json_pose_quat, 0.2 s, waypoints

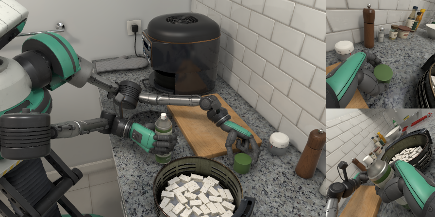R 487 236 111, 63 74 -24, 76 -65 2, 9, tips 16 34 120, 20 58 122, 4 56 121, -12 58 119, -27 73 109. L 703 297 33, 29 -63 -72, -93 -35 -6, 47, tips 15 -17 124, 24 -79 125, 5 -78 125, -10 -43 55, -22 -42 51. Camera 777 -385 673, -39 73 -56, 89 46 -1
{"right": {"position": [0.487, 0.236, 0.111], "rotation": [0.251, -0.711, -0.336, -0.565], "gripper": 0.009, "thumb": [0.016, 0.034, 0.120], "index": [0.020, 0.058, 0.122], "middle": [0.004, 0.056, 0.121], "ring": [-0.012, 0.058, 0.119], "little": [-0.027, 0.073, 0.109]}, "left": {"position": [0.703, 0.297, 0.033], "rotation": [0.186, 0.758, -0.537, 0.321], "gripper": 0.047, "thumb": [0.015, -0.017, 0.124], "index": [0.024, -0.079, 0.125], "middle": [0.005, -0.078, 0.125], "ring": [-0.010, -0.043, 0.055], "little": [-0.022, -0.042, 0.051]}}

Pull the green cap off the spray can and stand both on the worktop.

{"right": {"rotation": [0.250, -0.711, -0.336, -0.564], "gripper": 0.000, "thumb": [0.020, 0.063, 0.108], "index": [0.020, 0.046, 0.118], "ring": [-0.012, 0.055, 0.117], "little": [-0.026, 0.071, 0.109]}, "left": {"position": [0.703, 0.297, 0.027], "gripper": 0.032, "thumb": [0.021, -0.071, 0.098], "index": [0.021, -0.049, 0.116], "middle": [0.005, -0.047, 0.113], "little": [-0.021, -0.042, 0.051]}}
